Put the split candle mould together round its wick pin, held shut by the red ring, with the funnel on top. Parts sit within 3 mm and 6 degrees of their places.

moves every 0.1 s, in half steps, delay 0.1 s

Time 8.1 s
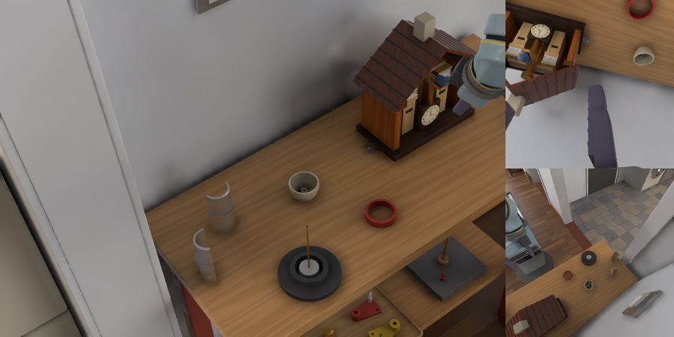C546 R565697470482590540446525420072e643614426

hold
R492502500496504501500
R479504495491512502500
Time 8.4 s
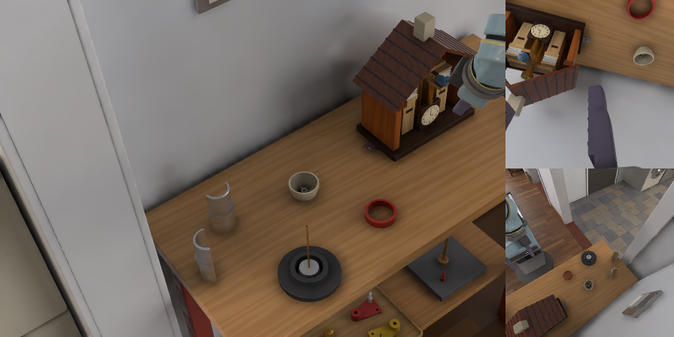C546 R565697470482590540446525420072e643614426

R466506493484520504500
R454506491478524506500
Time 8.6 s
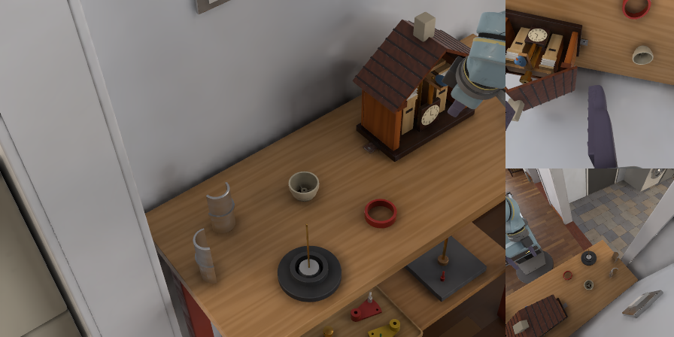C546 R562698469483591537441521422072e641614427

R449508492477526507500
R447508489477528507500
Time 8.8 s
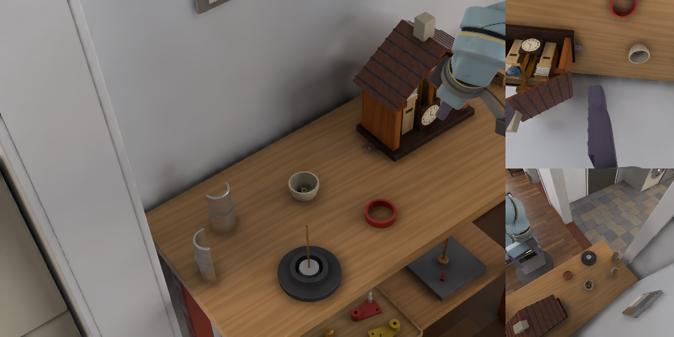C546 R557698469484594530433513426072e636615429

R448508488476528506500
R448508488476528506500
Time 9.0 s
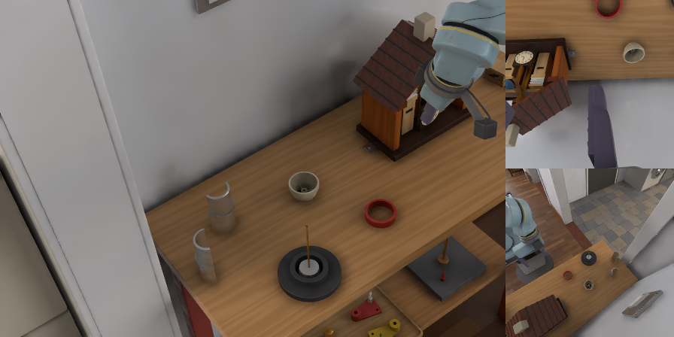C546 R552699467485596524426505433072e631617431

R448508490477528507500
R448508490477528507500
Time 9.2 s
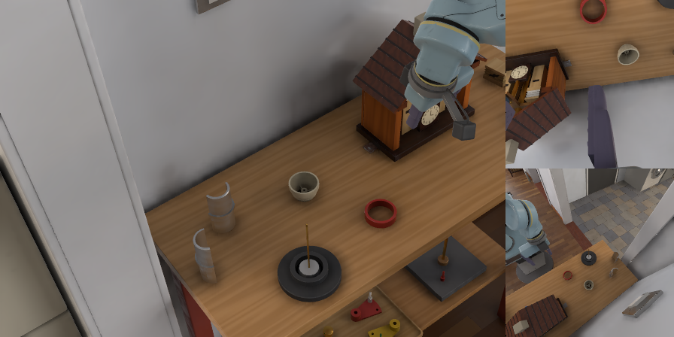C546 R546700466485597517419497442072e627619434

R448510490476528506500
R447510489476528506497
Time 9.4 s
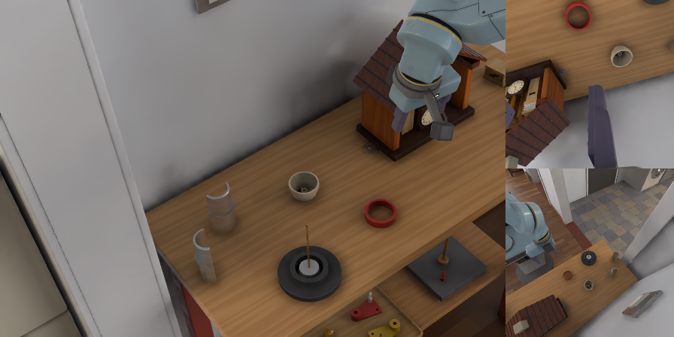C546 R540701465484598510413491451072e622621436

R445512490477528507500
R447512489477528507500
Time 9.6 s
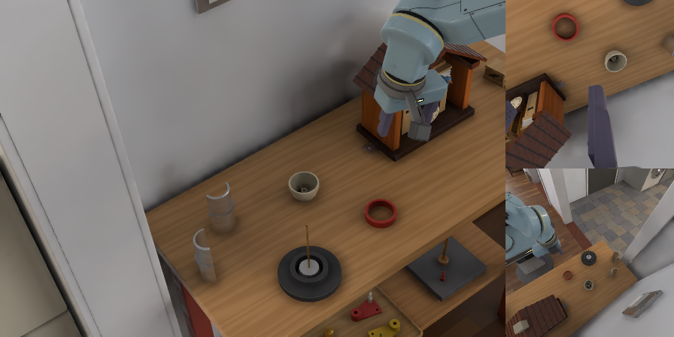C546 R534702464482598503409484462069e617623439

R447512489476528506500
R445512490476528506500
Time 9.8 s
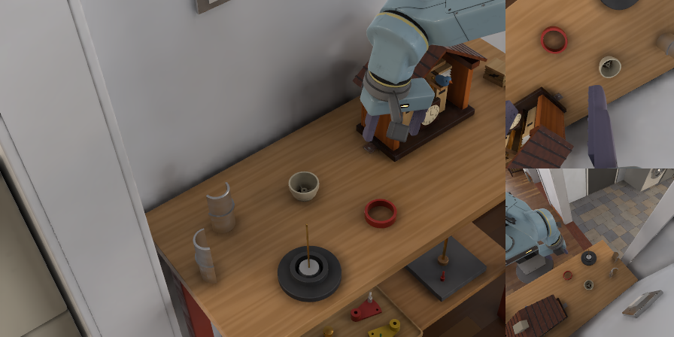C546 R529704463480598496406479474069e613626441

R447514492477528507500
R448514490477528507500
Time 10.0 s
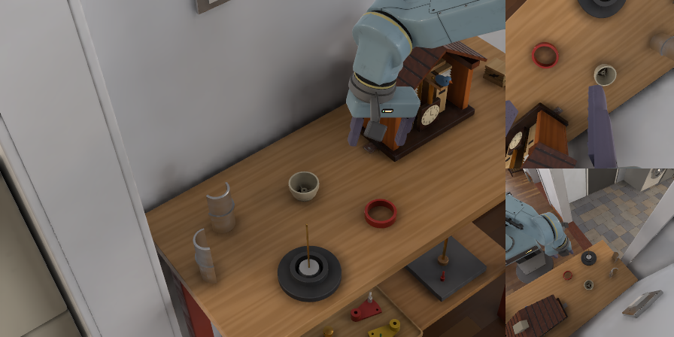C546 R523705462477597490404475486069e609629443

R447514489477528507500
R445516490477528507500
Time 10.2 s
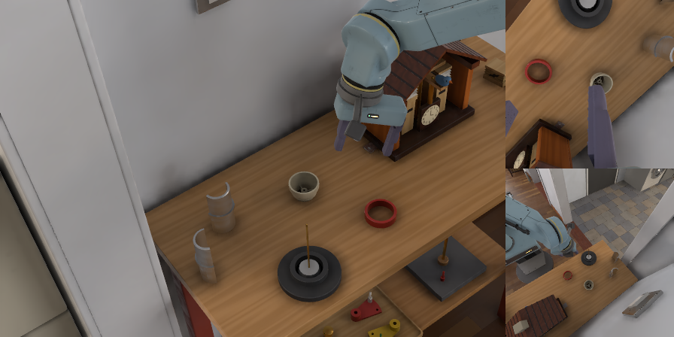C546 R517707461473595484404472499069e605632445

R445518490477528507500
R445518490476528506497
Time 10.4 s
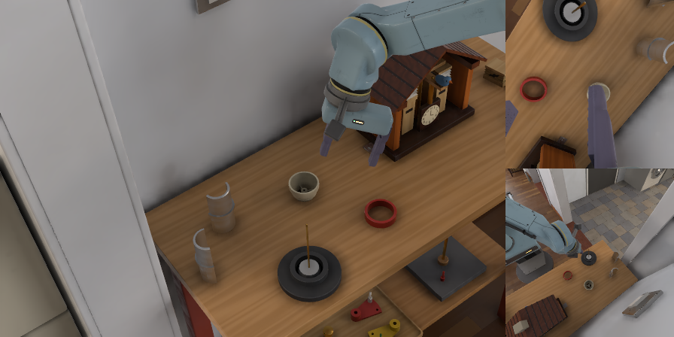C546 R511708460468593479405470511069e602635447

R445518490477528507500
R444520492477528507500
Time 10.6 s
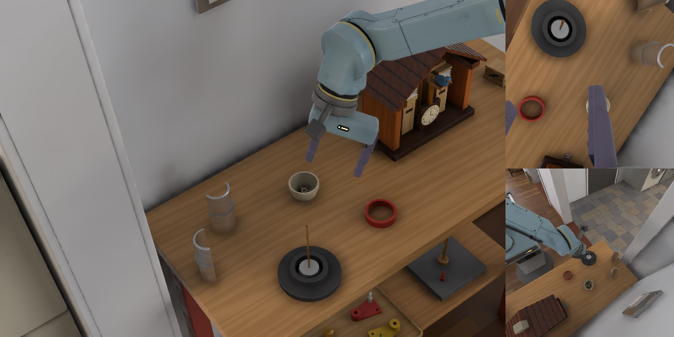C546 R505710459464590475408470524067e598638448

R445522493477528507500
R447522492477528507500
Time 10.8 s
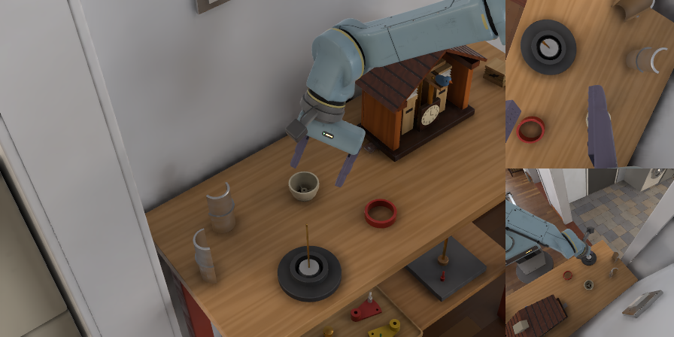C546 R499713458459586471412470536066e595641450

R447522492477528507500
R445522493476530506500
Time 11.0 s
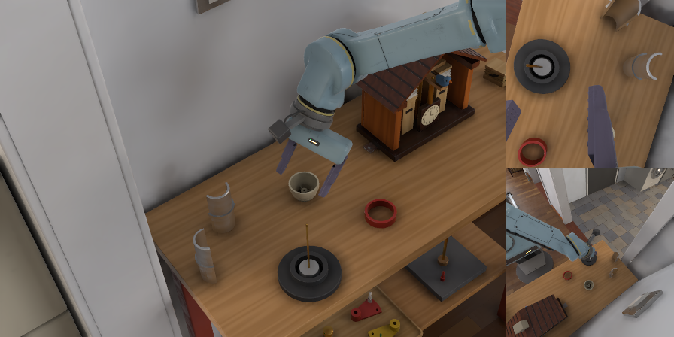C546 R493715457453583469417471548066e591645451

R446524495476530506500
R446524495477528507500
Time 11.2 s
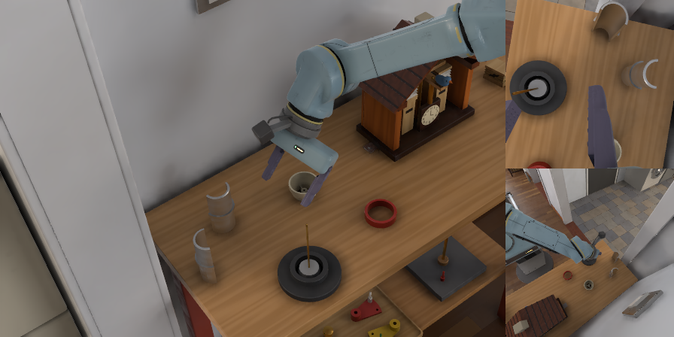C546 R487718456448579467424475560066e588649452

R445526493477528507500
R445526493477528507500
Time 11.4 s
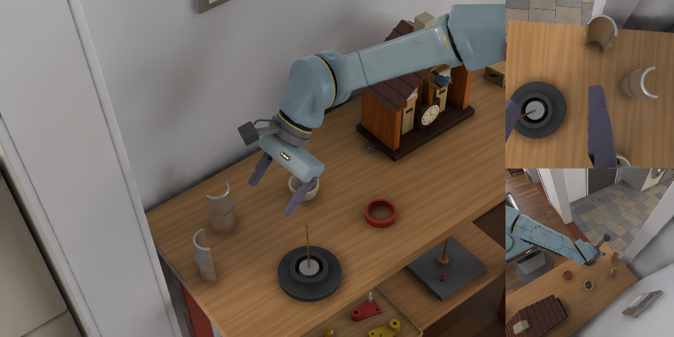C546 R481720455442574466431479569066e585653453

R445526493477528507500
R445526493477528507497
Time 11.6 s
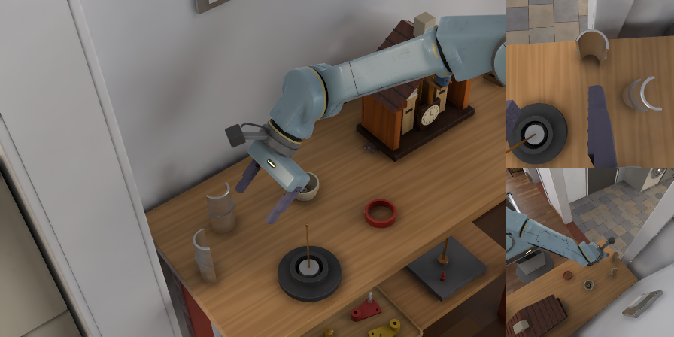C546 R475723454437570466440484578066e582657453

R445528493477528507500
R446528495477528507500
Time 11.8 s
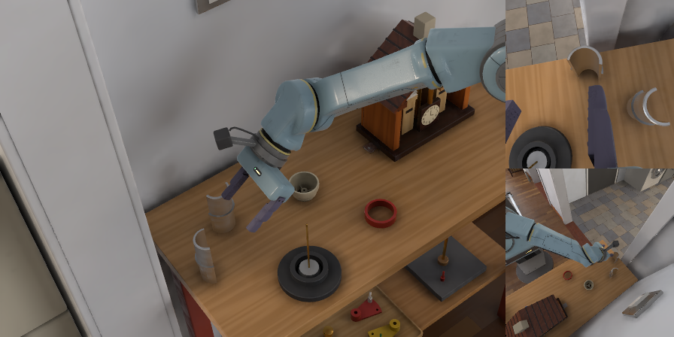C546 R469726453432565467449489585064e579662453

R453524496481526506500
R465518497486520505500
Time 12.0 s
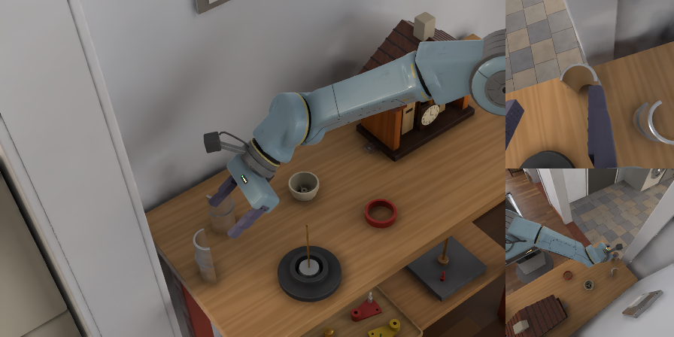C546 R463729453427561469458496591063e575667453

R479510498491512502500
R492504500497504503500
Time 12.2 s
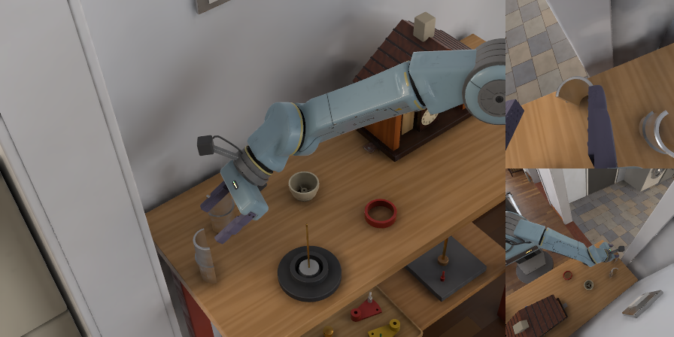C546 R460731453424558471464500593063e573671453

hold
hold
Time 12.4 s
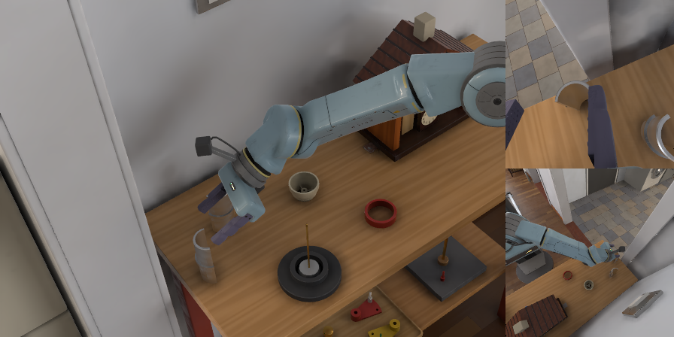C546 R459731452423557471465500594063e573672453

R500502500
R499508501500502500500
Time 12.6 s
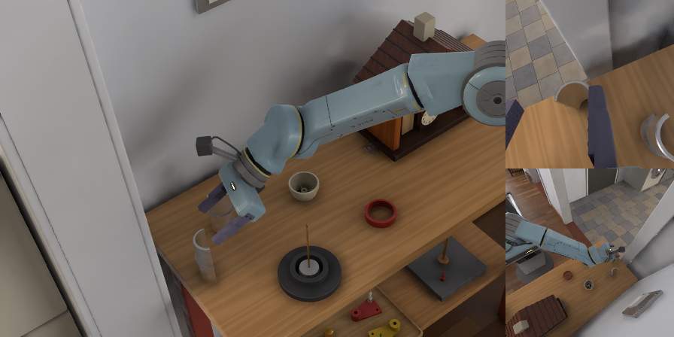C546 R459731453423557471465500594063e573672453

R496518501501504499500
R493534498501508499500
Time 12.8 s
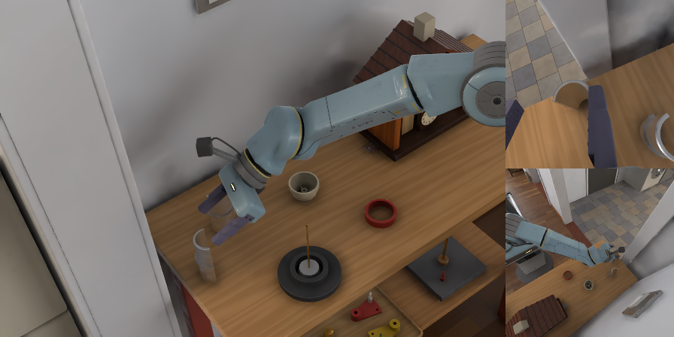C546 R459732453423557472466500594063e573672453

R490544498500510500495
R490548498500510500500
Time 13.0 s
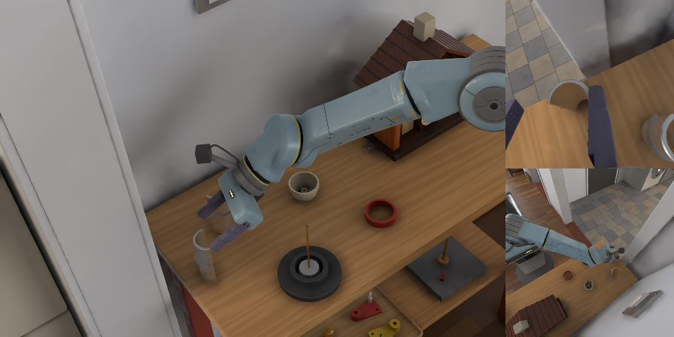C546 R458736452422558475469500595063e572674453

R492542497500506500493
R496532496
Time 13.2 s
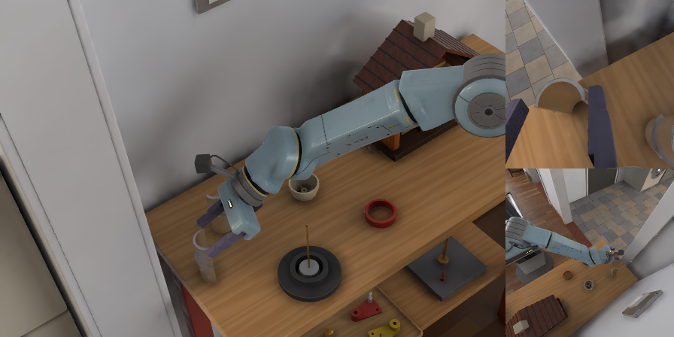C546 R457742452422558477472500596056e570677453

R499522499500502500500
R499510499
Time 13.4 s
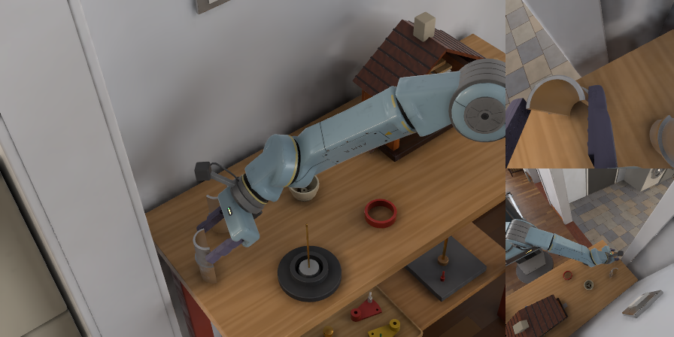C546 R457745452421558478473500596056e570679453

hold
hold
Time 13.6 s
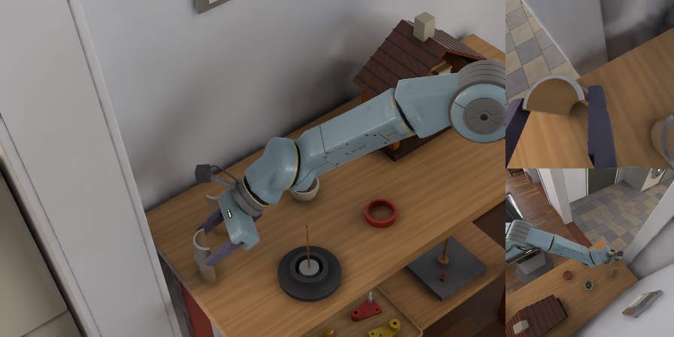C546 R456745452421558478473500596056e569680453

R500500500500500500494
hold
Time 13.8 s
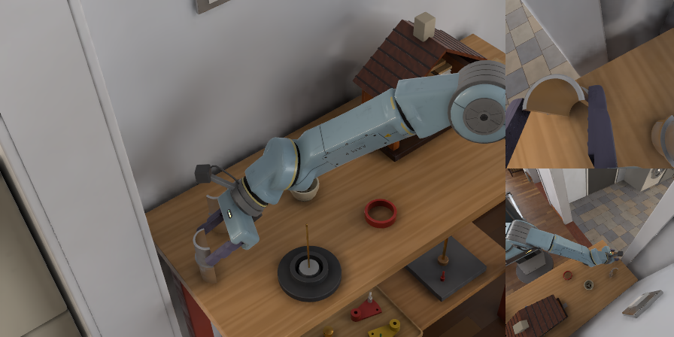C546 R456745452421558478473500596056e569680453

hold
hold
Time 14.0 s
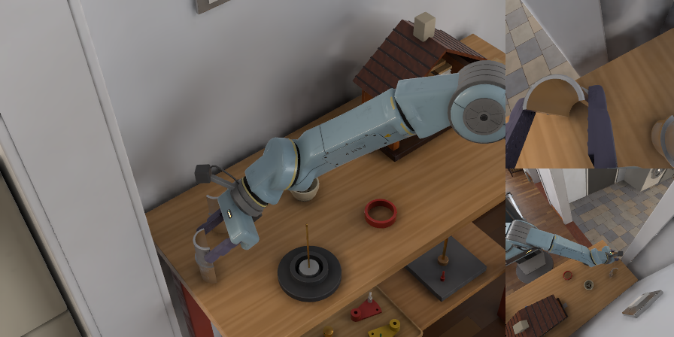C546 R456745452421558478473500596050e569680453

R500500500500500500493
hold
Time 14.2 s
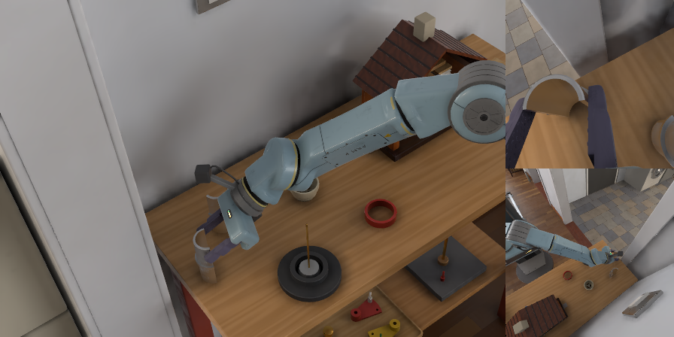C546 R456745452421558478473500596048e569680453

hold
hold
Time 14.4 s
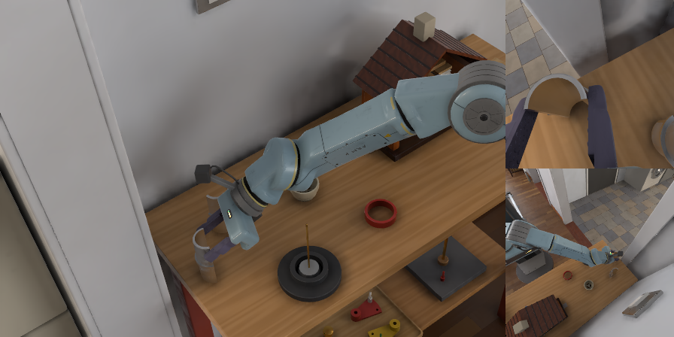C546 R456745452421558478473500596047e569680453

R500500500500500500494
hold
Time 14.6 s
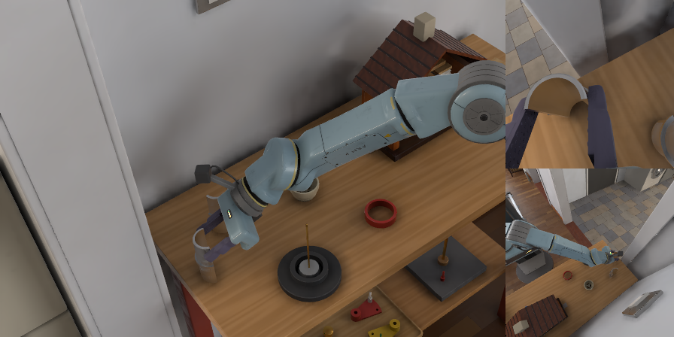C546 R456745452421558478473500596047e569680453

hold
R501490501500502500500
R504480502500504500500
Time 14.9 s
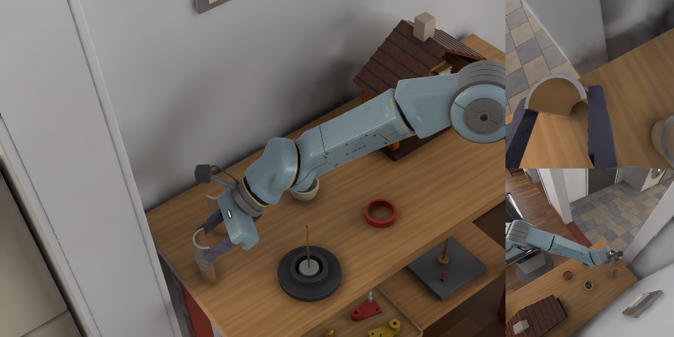C546 R456745452421558478473500596047e569680453

R513462502500512500500
R524448505500520500500
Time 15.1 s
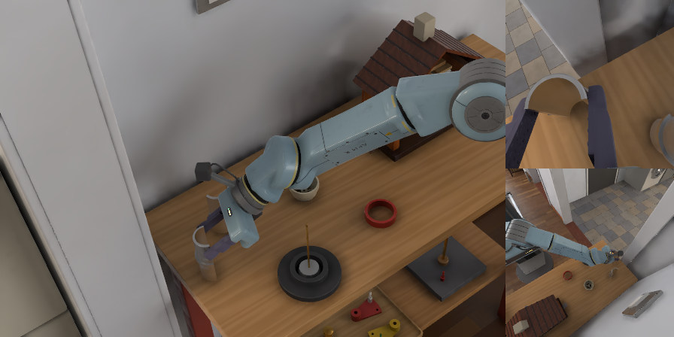C546 R457744452421558479474500597047e570678453

R543444509500526500500
R560448510500530500500
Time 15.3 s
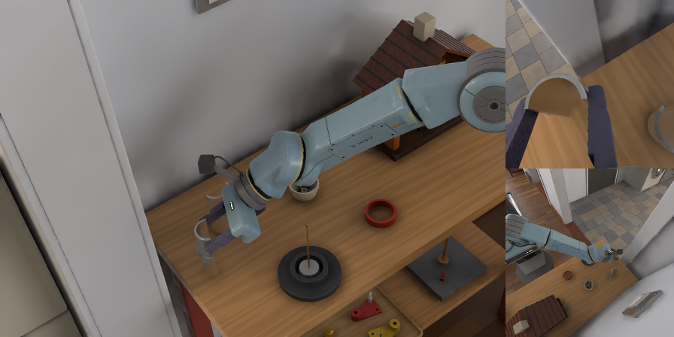C546 R459738452420558485481500598047e572672452

R575460508501532499500e561440552
R582472504501534499500e560450548
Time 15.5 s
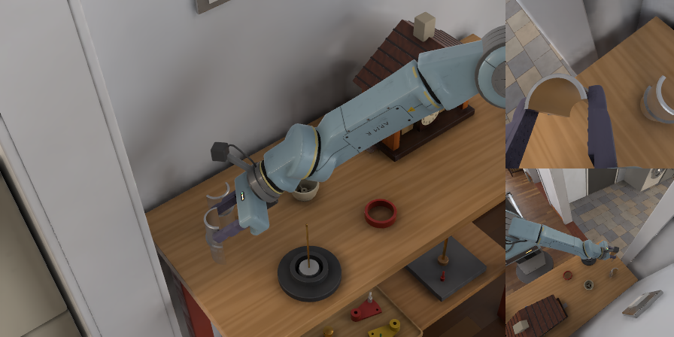C546 R465732454418557494493500600047e579664456

R584486497501532501500e552460536
R587500491501528501500e541466525
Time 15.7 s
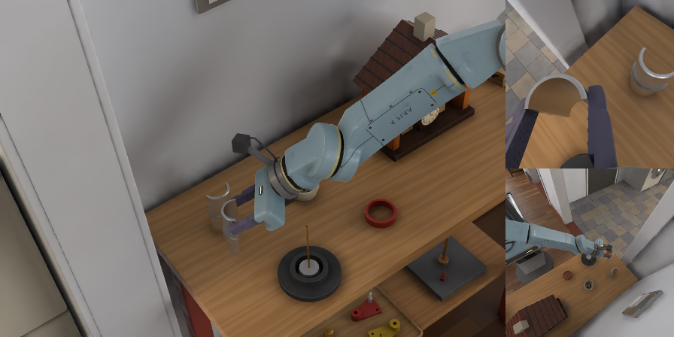C546 R474729454419558505506499600047e585658462

R583514487500524500500e531474513
R577522484500520500500e521482505
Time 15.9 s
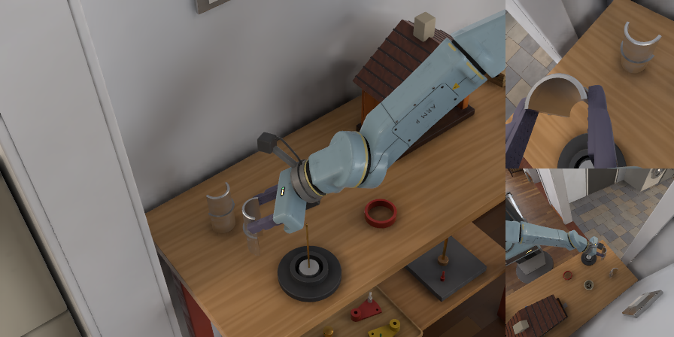C546 R484729453419557514516499599047e590655465

R569528483501516499500e511488501
R557524486501514499500
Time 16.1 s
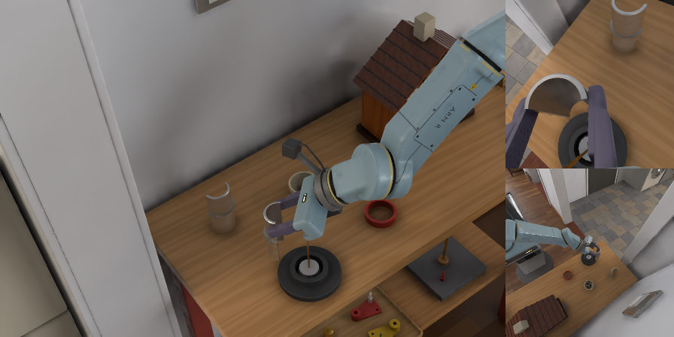C546 R492731451420557520524499597047e593652466

R542518489500510500500
R526512493500506500500
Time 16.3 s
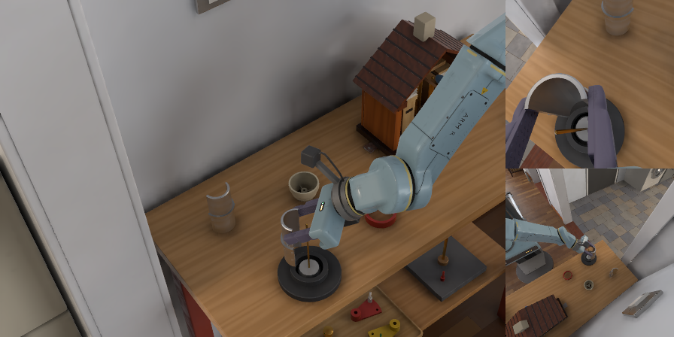C546 R499734450422557524529498596047e594651465

R511508498
hold
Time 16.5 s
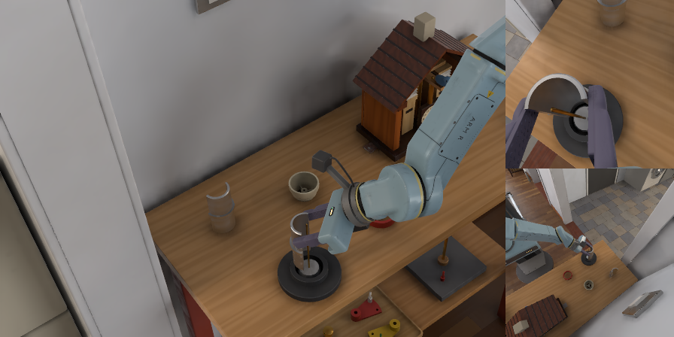C546 R502735449422557526531499595047e594651465

hold
hold
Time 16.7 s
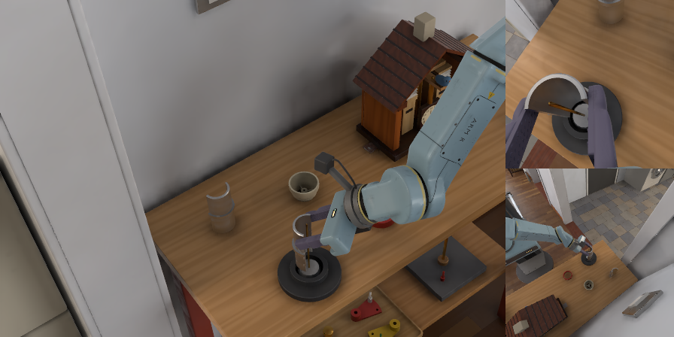C546 R502735449422557527531498595047e594651465

R500502497499500501500
R500508497
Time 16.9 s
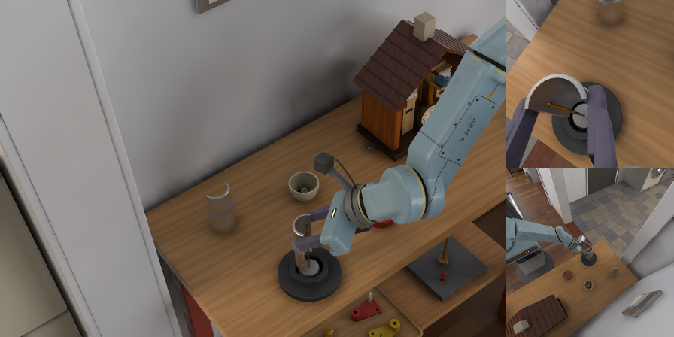C546 R502735449422557526531499595047e594651465

R500516497
R500522500
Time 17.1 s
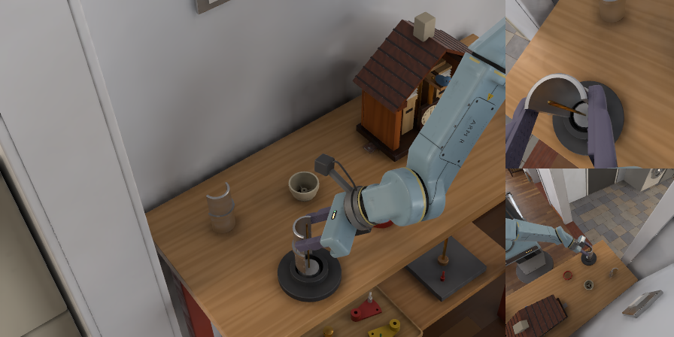C546 R502737448422557526531499595047e593652466

R499524501
R499526501
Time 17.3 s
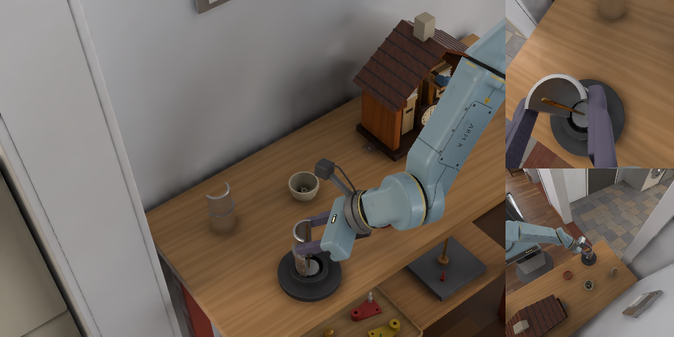C546 R502739448422557526531499595047e592653466

R500516500
hold
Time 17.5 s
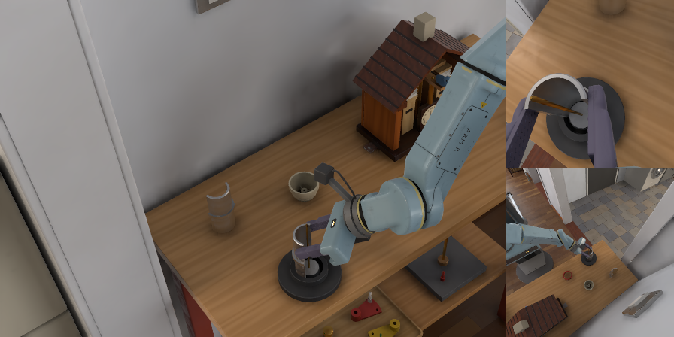C546 R502742448422557526531499595047e591656467

hold
hold
R500500500500500500514
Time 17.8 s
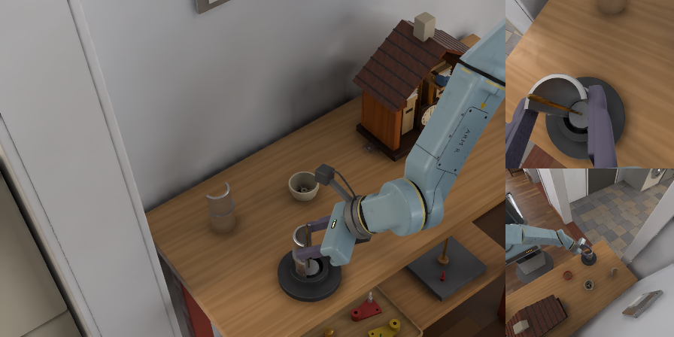C546 R502742448422557526531499595047e590656467

hold
hold
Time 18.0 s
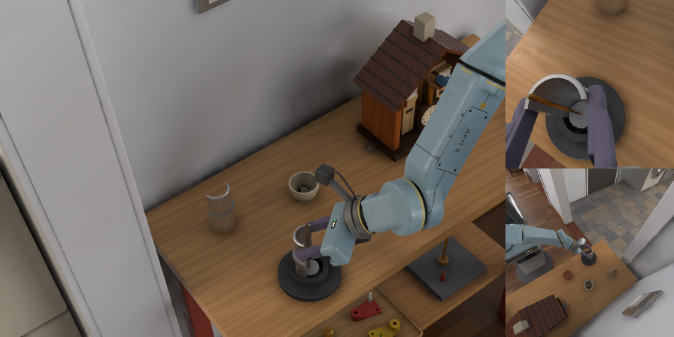C546 R502742448422557526531499595050e590656467

hold
hold
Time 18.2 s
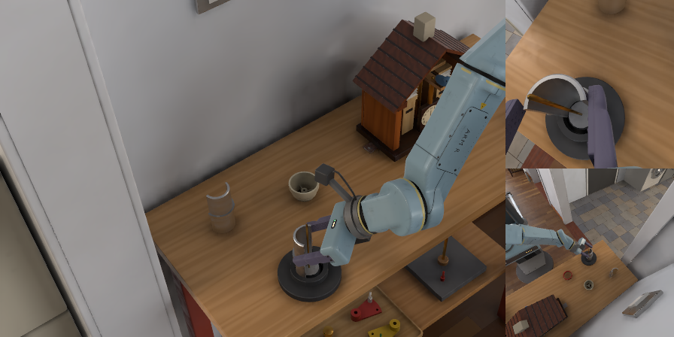C546 R502742448422557526531499595061e590656467

hold
R500500503
R501496507
R501488507500502500500
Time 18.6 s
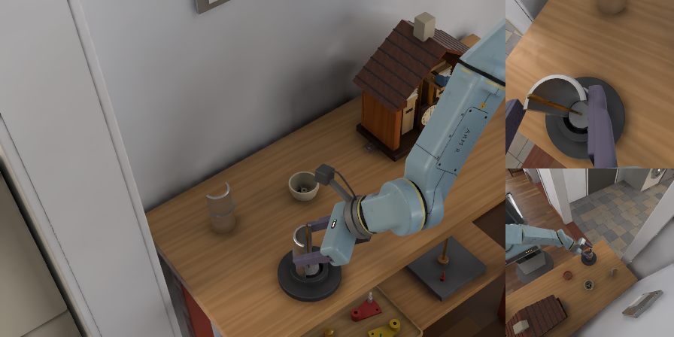C546 R502742449422557526531499595061e591656467

R498478504500506500500
R493462507500510500500
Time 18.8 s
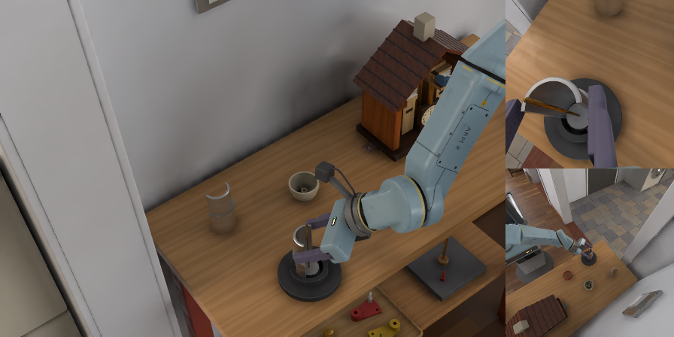C546 R502741449422557527532499595061e591655467

R482448516500516500500
R463450534500524500500
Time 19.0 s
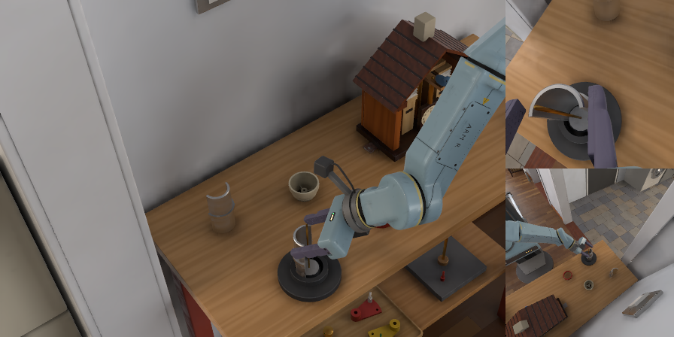C546 R502737450423557529535499594061e592652465

R444464548500530500500
R431484560499532499500e464530481
